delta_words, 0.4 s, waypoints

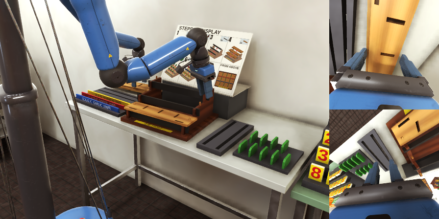R 162 423 1171, 21 97 12, -51 0 86, 30. L -146 579 1783, 0 100 0, 52 0 85, 94. Base. Camera 636, 0 39 92, 100 0 0

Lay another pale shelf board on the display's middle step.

R right 0 L down 13 tipaway 0 B501500500
